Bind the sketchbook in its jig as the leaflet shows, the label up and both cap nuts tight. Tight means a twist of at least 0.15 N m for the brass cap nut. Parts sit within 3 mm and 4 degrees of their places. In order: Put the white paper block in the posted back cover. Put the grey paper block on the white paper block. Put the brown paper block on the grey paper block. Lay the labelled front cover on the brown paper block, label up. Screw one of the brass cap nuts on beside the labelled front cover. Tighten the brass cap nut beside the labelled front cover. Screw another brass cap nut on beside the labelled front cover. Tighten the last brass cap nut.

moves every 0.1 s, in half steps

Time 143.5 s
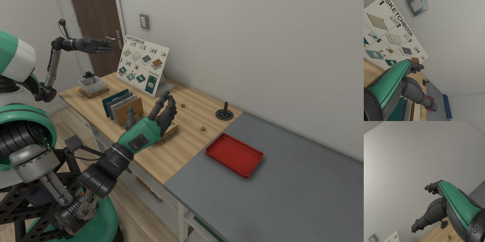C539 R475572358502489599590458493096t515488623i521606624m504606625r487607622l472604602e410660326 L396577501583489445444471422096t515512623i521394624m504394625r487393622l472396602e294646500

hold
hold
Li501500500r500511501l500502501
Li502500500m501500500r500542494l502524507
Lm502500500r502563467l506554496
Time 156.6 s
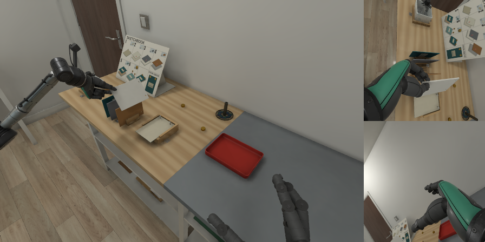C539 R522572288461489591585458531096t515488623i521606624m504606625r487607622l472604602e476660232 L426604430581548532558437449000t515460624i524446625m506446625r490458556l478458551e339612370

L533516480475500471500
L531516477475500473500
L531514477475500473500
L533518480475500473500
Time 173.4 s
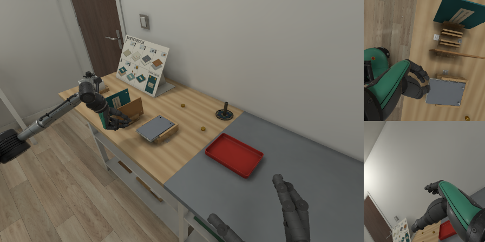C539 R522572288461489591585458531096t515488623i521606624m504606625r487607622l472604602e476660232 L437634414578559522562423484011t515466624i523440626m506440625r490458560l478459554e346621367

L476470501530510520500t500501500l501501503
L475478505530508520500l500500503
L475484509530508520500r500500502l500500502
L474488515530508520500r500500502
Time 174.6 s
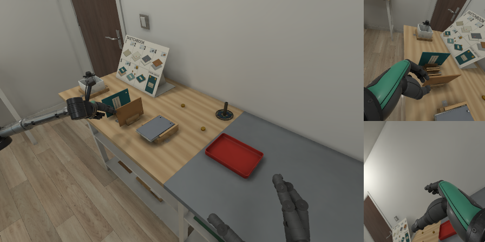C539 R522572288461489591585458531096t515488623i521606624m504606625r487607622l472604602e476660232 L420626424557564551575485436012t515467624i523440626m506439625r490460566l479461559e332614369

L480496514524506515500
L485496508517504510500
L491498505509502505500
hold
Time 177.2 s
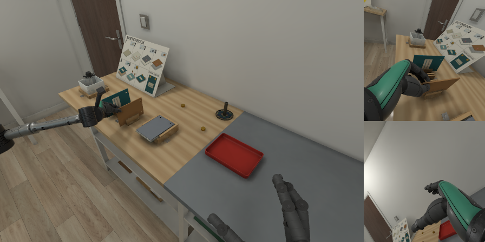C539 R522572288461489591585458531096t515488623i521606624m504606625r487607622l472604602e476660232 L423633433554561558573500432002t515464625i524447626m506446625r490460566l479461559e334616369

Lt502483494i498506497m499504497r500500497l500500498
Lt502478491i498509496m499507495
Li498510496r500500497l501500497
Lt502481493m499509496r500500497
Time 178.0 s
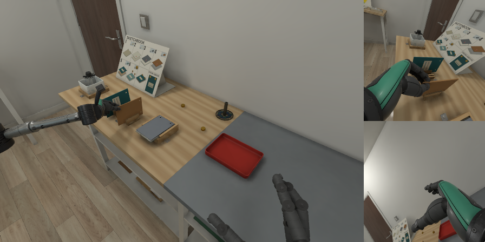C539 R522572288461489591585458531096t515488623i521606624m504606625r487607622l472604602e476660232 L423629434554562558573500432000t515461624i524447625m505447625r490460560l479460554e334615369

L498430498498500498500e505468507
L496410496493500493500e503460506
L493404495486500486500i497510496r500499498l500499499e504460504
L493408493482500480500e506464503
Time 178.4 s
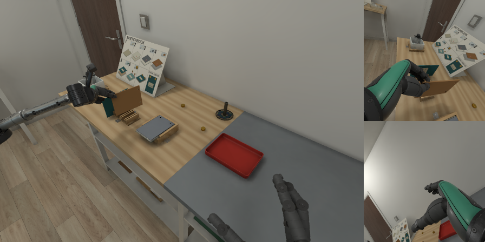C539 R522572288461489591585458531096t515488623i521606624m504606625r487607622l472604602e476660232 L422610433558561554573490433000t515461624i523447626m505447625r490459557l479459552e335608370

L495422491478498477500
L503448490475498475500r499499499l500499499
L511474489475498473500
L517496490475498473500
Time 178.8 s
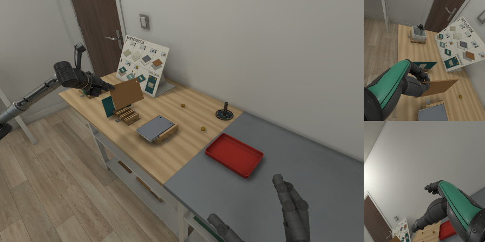C539 R522572288461489591585458531096t515488623i521606624m504606625r487607622l472604602e476660232 L424601430568558544570465438000t515461624i523447626m505447625r490458556l478458551e338604370

L520506488475500473500
L522512486473500473500
L522514486473498473500e506512499
L524514487475498473500
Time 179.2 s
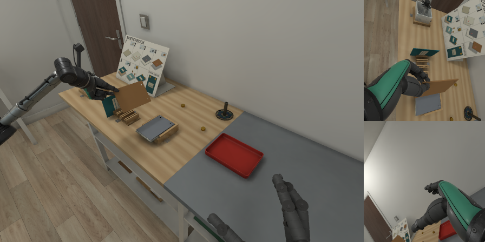C539 R522572288461489591585458531096t515488623i521606624m504606625r487607622l472604602e476660232 L429603427579551534561440449000t515461624i523447626m505447625r490458556l478458551e340607370

L524514487475498473500
L524516487473500473500t501482493r500499500
L524514487473500473500
L524516487475498473500
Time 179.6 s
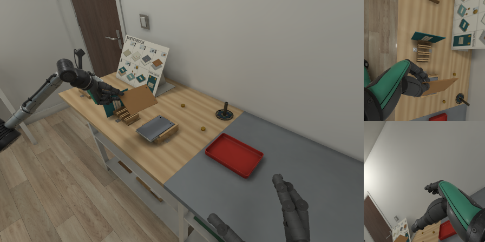C539 R522572288461489591585458531096t515488623i521606624m504606625r487607622l472604602e476660232 L435606424588541525547420463000t514461624i523447625m505447625r490457556l478458551e342612370

L524518487475498473500
L522522486475498473500
L524528487475500473500
L524538487475500473500e495538491
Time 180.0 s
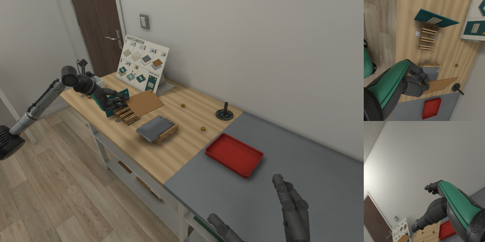C539 R522572288461489591585458531096t515488623i521606624m504606625r487607622l472604602e476660232 L440611421594527520531407480000t514461624i523447625m505447625r490457556l478458551e343618368

L524548487473498473500e491544489
L521566488475498473500e490554485
L523582489477500475500
L519586490480500480500
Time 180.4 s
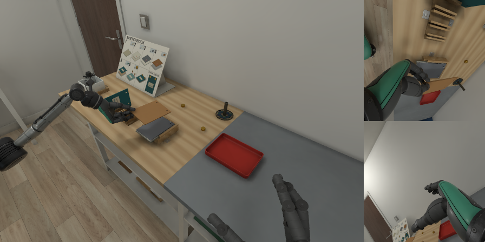C539 R522572288461489591585458531096t515488623i521606624m504606625r487607622l472604602e476660232 L445626418598512517513401499000t514461624i523447625m505447625r490457556l478458551e341629365

L515580494486498484500
L511558495491498489500
L506536497495500493500
L502516498
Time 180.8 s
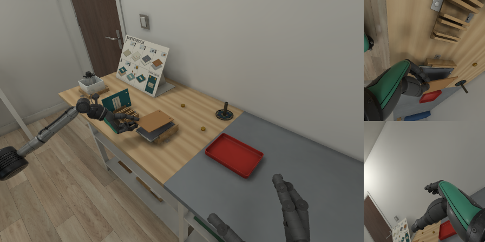C539 R522572288461489591585458531096t515488623i521606624m504606625r487607622l472604602e476660232 L447636417598507518506400505000t514461624i523447625m505447625r490457556l478458551e340638361

L500504500498500498500
hold
hold
L500504500498500498500
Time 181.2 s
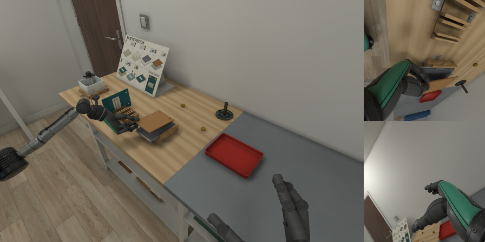C539 R522572288461489591585458531096t515488623i521606624m504606625r487607622l472604602e476660232 L448637417598506518505400506000t514461624i523447625m505447625r490457556l478458551e340638361

L500510502496498496500
L498514502495498493500
L498512502495498493500
L500508502496498496500
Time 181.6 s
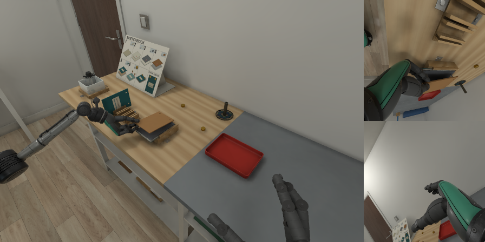C539 R522572288461489591585458531096t515488623i521606624m504606625r487607622l472604602e476660232 L447640418598502519500400510000t514461624i523447625m505447625r490457556l478458551e340640360

L502504500496500500500
L500502500496500504500
L500500500495500505500
L500500500496500504500
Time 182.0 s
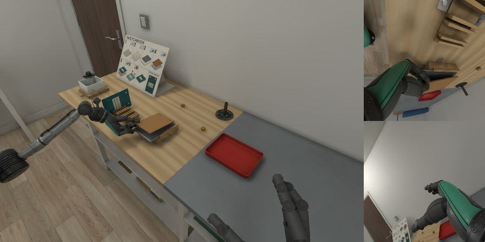C539 R522572288461489591585458531096t515488623i521606624m504606625r487607622l472604602e476660232 L448640418598505519503401512000t514461624i523447625m505447625r490457556l478458551e341639360

L502500500496500504500
L502502500496500504500
L502500500495500505500t500482493
L502500502495500505500
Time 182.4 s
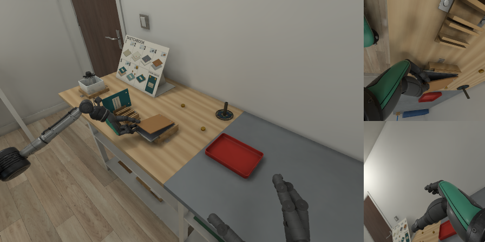C539 R522572288461489591585458531096t515488623i521606624m504606625r487607622l472604602e476660232 L448641418598509519506402516000t514461624i523447625m505447625r490457556l478458551e342638361

L502500502495500505500
L500500500496500504500
hold
hold
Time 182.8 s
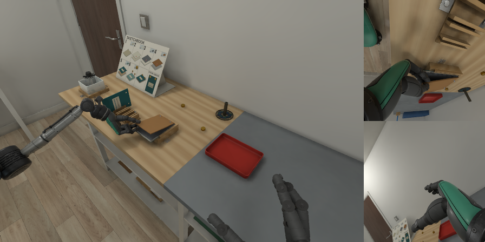C539 R522572288461489591585458531096t515488623i521606624m504606625r487607622l472604602e476660232 L448641418598512518508402519000t514461624i523447625m505447625r490457556l478458551e344637361

L502496500503502506500t501486495i499508497m500506497
L502494500506504515500t500495499i500503499m500502499
L504492498511506523500t500501500i500499500m500499500
L506492499515508530500t500501500i499499500
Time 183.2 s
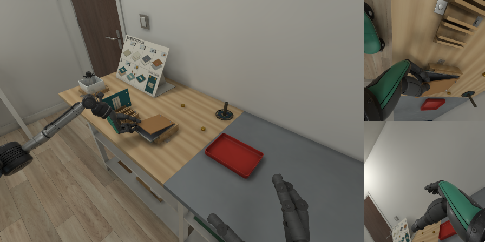C539 R522572288461489591585458531096t515488623i521606624m504606625r487607622l472604602e476660232 L448641418596523516521403512002t514463625i523446626m505446625r490457556l478458551e346633363

L506494497512506534500t500501500i499498500m500498500
L502500496506504535500t500502500i500498500m500497500
L496504498500504532500t500505499i500494499m500495500r500501501l500501501
L490506497497502526500t501503499i500494499r500501502l500500503
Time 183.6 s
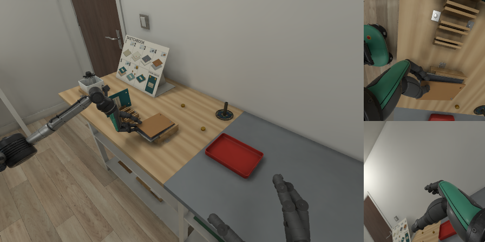C539 R522572288461489591585458531096t515488623i521606624m504606625r487607622l472604602e476660232 L448642418588545514544411507010t514466624i523442625m505441625r490458557l478459552e353625365

L480506496498500516500t501502500i501496500m501497500r500502506l500501503
L472500495501500510500r500501504l501502506
L467484492511502511500e471494509
L469466488520506514500r500500502l500500503
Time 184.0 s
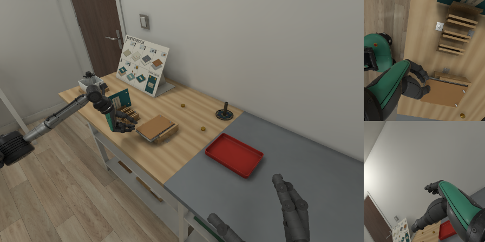C539 R522572288461489591585458531096t515488623i521606624m504606625r487607622l472604602e476660232 L442640417584552516552415502013t515467624i524439625m506439625r490459561l478461558e350623366

L472456485526508517500l500500502
L472454485528508519500r500500502
L469458492530508522500r500500502
L466464502532510522500r500500502
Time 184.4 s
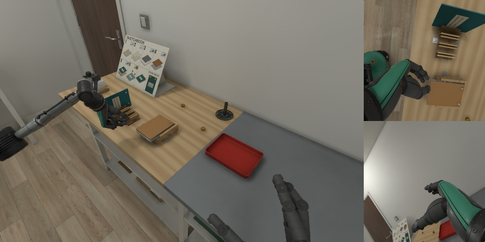C539 R522572288461489591585458531096t515488623i521606624m504606625r487607622l472604602e476660232 L435632415577560523564425481013t515467624i524439625m506439625r490459564l478461559e345619368

L460470513532510520500r500500502
L455478525530508520500
L450484534530508520500
L447490542530508522500e455484503
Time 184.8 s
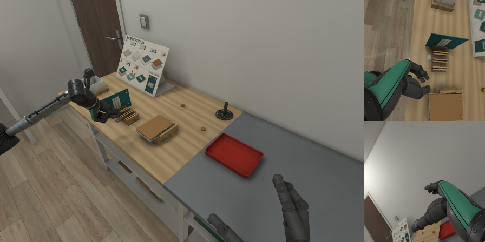C539 R522572288461489591585458531096t515488623i521606624m504606625r487607622l472604602e476660232 L425628421570564532571442461013t515467624i524439625m506439625r490459566l478461559e338616369

L444492546530508522500
L442492546532510520500
L443494544532510520500
L443494544532508520500
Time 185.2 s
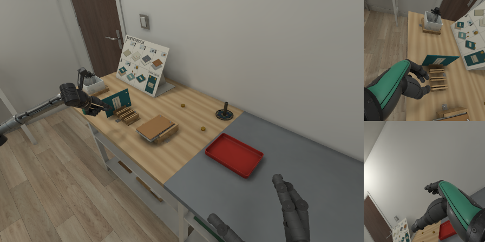C539 R522572288461489591585458531096t515488623i521606624m504606625r487607622l472604602e476660232 L412626431563566542575464445013t515467624i524439625m506439625r490459566l478461559e328614369

L444492546532508520500
L444492546530508522500e451492492
L445492544530508520500e453490490
L447494540528508517500e455496489
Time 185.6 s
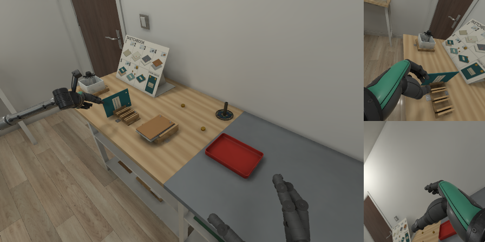C539 R522572288461489591585458531096t515488623i521606624m504606625r487607622l472604602e476660232 L400625442556564553575489434013t515467624i524439625m506439625r490459566l478461559e318613367

L458496531522506515500e465498490
L473498521515504510500
L489496509
L496500502
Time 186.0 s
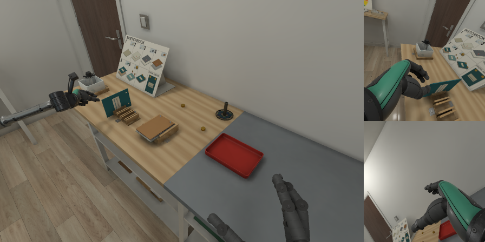C539 R522572288461489591585458531096t515488623i521606624m504606625r487607622l472604602e476660232 L395625446554562557573499432013t515467624i524439625m506439625r490459566l478461559e313613366

L500500500502500500500
hold
hold
L504504504
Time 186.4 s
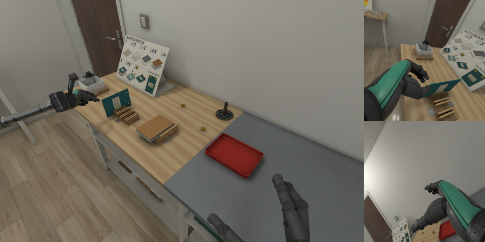C539 R522572288461489591585458531096t515488623i521606624m504606625r487607622l472604602e476660232 L395625446554561558573500432013t515467624i524439625m506439625r490459566l478461559e312613366

L507510511
L510516517
L514520522
L516522520
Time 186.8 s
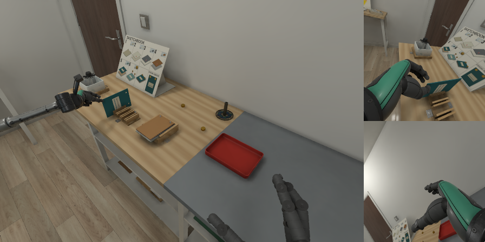C539 R522572288461489591585458531096t515488623i521606624m504606625r487607622l472604602e476660232 L398628450554562558573500432013t515467624i524439625m506439625r490459566l478461559e316614366

L516520518
L513514514
L511510511
hold
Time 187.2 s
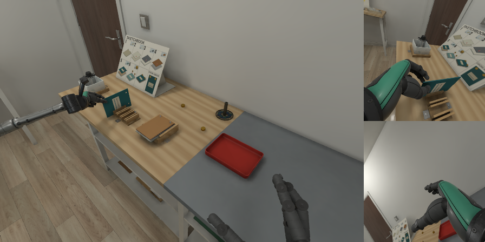C539 R522572288461489591585458531096t515488623i521606624m504606625r487607622l472604602e476660232 L401632453554562558573500432013t515467624i524439625m506439625r490459566l478461559e319616367

hold
hold
Lt500497500i500503500m500502500
Lt500495500i500505500m500504500
L500500500t500495500i500505500m500504500
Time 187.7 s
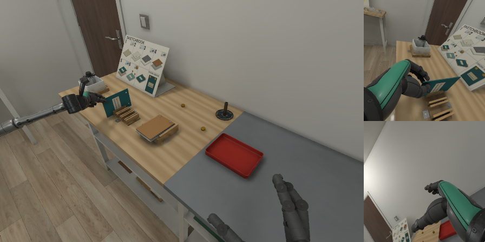C539 R522572288461489591585458531096t515488623i521606624m504606625r487607622l472604602e476660232 L401632453554561558573500432006t515464624i524442625m506442625r490459566l478461559e320616367

Lt500495500i500505500m500504500
Lt500496500i500505500m500504500
Lt500495500i500505500m500505500
Lt500500499i500501500m500505500
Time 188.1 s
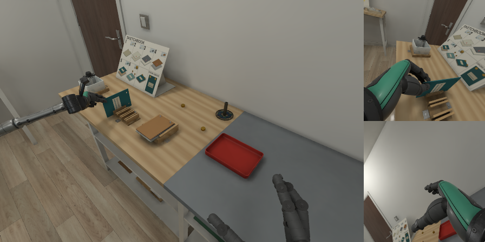C539 R522572288461489591585458531096t515488623i521606624m504606625r487607622l472604602e476660232 L401632453554561558573500432000t515461625i524446626m506446626r490459566l478461559e320616367

Lt501491497i499504498m500502498
Lt502483493i498507496m500504496r500500497l501500497
Lt503477491i497509496m499507495
Lt502479492i497510496r500500497
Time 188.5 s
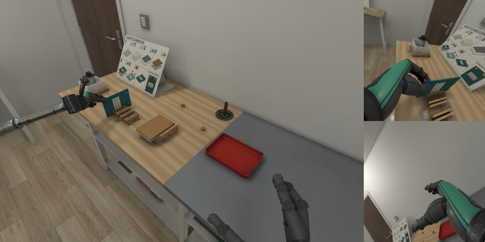C539 R522572288461489591585458531096t515488623i521606624m504606625r487607622l472604602e476660232 L401632453554561558573500432000t515459624i524446625m506446624r490459563l479461557e320616367

Lt502481492r500500497l501499498
L500496500l501499498
L500488500r500500497l500500498
L498474498l500500498
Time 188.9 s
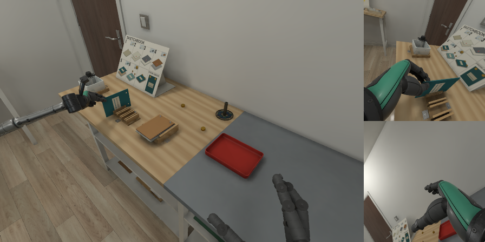C539 R522572288461489591585458531096t515488623i521606624m504606625r487607622l472604602e476660232 L401630453554561558573500432000t515459624i524446626m506446624r490459560l479460554e320616367

L498450498r500499497l500500498
L500428498498500498500e505470507
L498412496493500493500r500499498l500499498e507462507
L495404495486500486500e507462505
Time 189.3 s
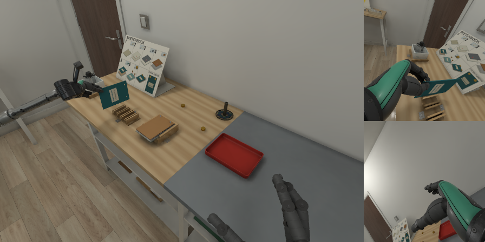C539 R522572288461489591585458531096t515488623i521606624m504606625r487607622l472604602e476660232 L400614452556562556573495432000t515459624i524446626m506446624r490458557l478459552e321610368

L495406491480498480500e513462506
L499422488477498477500r499499499l500499499
L512448481475498475500
L527472475473498473500
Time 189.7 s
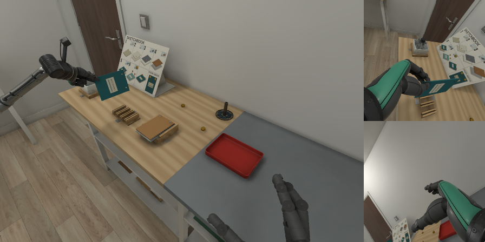C539 R522572288461489591585458531096t515488623i521606624m504606625r487607622l472604602e476660232 L402600449566560546571471437000t515459624i524446626m506446624r490458556l478458551e324604370

L540494470473498473500
L544506467475498475500
L546514465475498475500
L548514465473498473500
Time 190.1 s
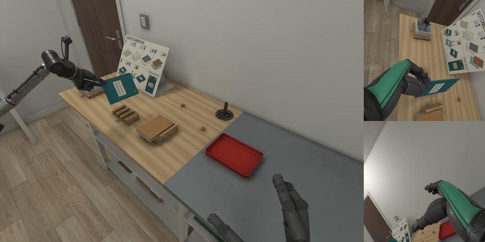C539 R522572288461489591585458531096t515488623i521606624m504606625r487607622l472604602e476660232 L412601441576554536564446446000t515459624i524446626m506446624r490458556l478458551e330605370

L548514465473498473500e518510500
L546516465473498473500e516510500
L548516465473498473500
L548514465473500473500
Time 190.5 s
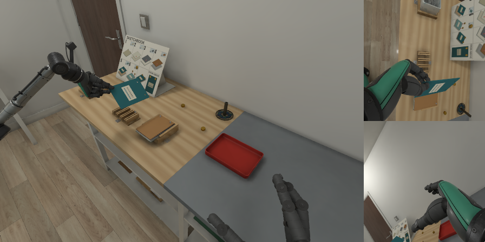C539 R522572288461489591585458531096t515488623i521606624m504606625r487607622l472604602e476660232 L423604433585544527552424461000t515459624i524446626m506446624r490458556l478458551e335607370

L549516463475500475500
L547516463475498473500
L548520465473498473500
L546526467473498473500
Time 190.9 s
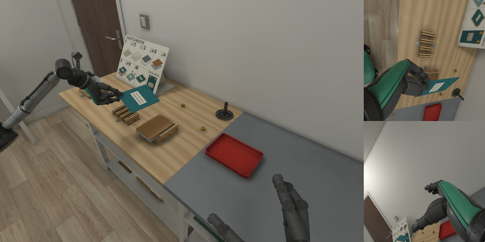C539 R522572288461489591585458531096t515488623i521606624m504606625r487607622l472604602e476660232 L434608425592532521536409478000t515459624i524446626m506446624r490458556l478458551e339613370

L544538469473498473500
L542550471475498475500e501544490
L537568476477498475500e495552487
L532584482477498475500e492562481
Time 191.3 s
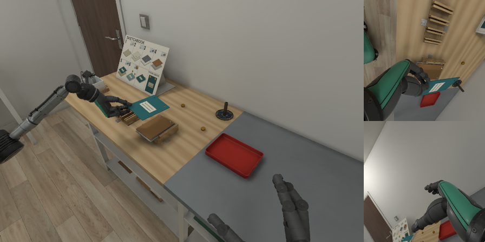C539 R522572288461489591585458531096t515488623i521606624m504606625r487607622l472604602e476660232 L443620419597518518519402496000t515459624i524446626m506446624r490458556l478458551e340623367

L523590489480500480500
L515580494486500484500
L509560495489500489500
L506536497493500493500
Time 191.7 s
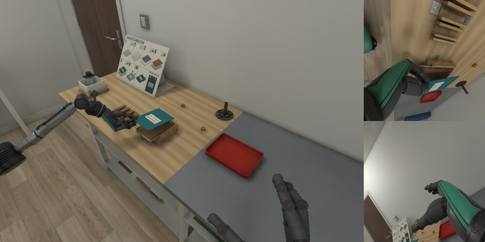C539 R522572288461489591585458531096t515488623i521606624m504606625r487607622l472604602e476660232 L446635418598509517508401507000t515459624i524447626m506446624r490458556l478458551e339634363

L502514498
L500504498
hold
hold
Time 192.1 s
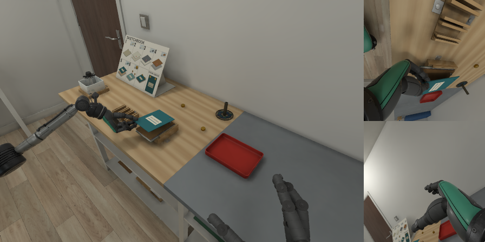C539 R522572288461489591585458531096t515488623i521606624m504606625r487607622l472604602e476660232 L446636418598509517507401508000t515459624i524447626m506446624r490458556l478458551e339635363

L500504500498498498500
L502510498
L502512498496498498500
L500510498496498498500
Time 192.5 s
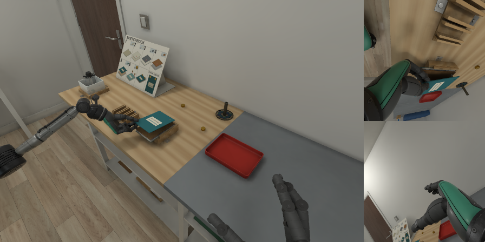C539 R522572288461489591585458531096t515488623i521606624m504606625r487607622l472604602e476660232 L447638418598508518506401510000t515459624i524447626m506446624r490458556l478458551e339636362

L500508498496498500500
L500506500496500502500t501481493i498511496r500499500
L500502500496500504500
L500502500496500504500
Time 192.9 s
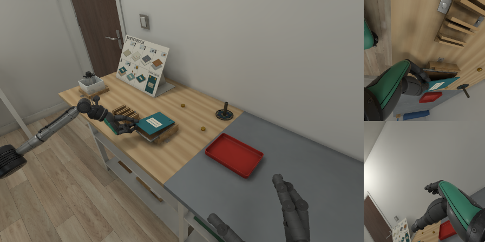C539 R522572288461489591585458531096t515488623i521606624m504606625r487607622l472604602e476660232 L447639417598510519507401513000t514460624i524448625m506446624r490457556l478458551e339636362

L500502500498500504500
L502500502498500504500
L502500502496500504500
L502500500493500505500
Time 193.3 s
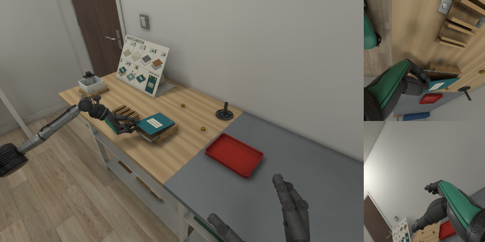C539 R522572288461489591585458531096t515488623i521606624m504606625r487607622l472604602e476660232 L447640418597513518510402516000t514460625i524448625m506446625r490457556l478458551e341635363

hold
hold
hold
L498496500504500496500t503480492i497509496
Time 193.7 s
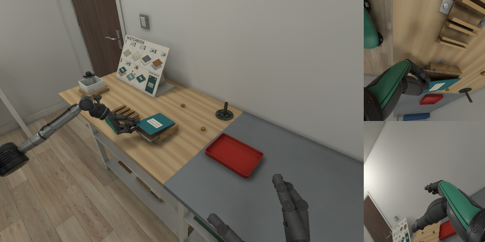C539 R522572288461489591585458531096t515488623i521606624m504606625r487607622l472604602e476660232 L447640418597514518511402517000t514460624i524448625m506446625r490457556l478458551e342634363

L498494500509500491500
L496492498511500489500
L496492496511500491500
L496494498507500493500
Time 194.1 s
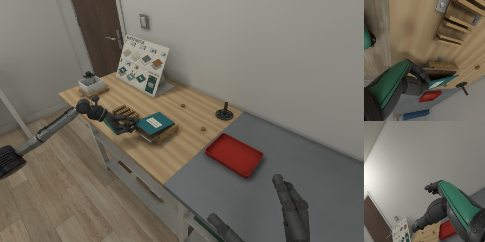C539 R522572288461489591585458531096t515488623i521606624m504606625r487607622l472604602e476660232 L447638417598506519504401510000t514460625i524448625m506446625r490457556l478458551e338637362

L498498500
hold
hold
L500500500498500496500
